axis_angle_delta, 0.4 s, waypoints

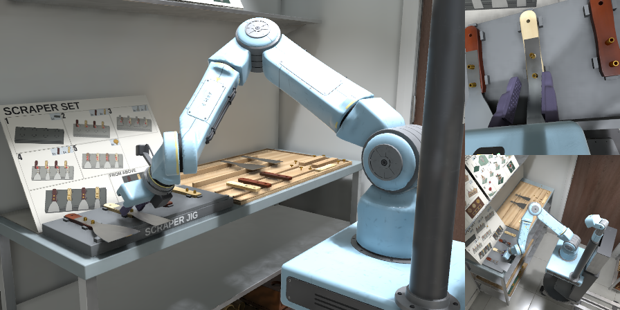R 544 239 48, 70 1 -71, 2 -100 0, 31. Base. Camera -248 843 363, 64 -74 -20, -76 -65 0

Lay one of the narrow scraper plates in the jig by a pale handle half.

position: 0.1 -0.3 1.1; rotation: -0.18 0.98 -0.01 0.2; gripper: 3.2
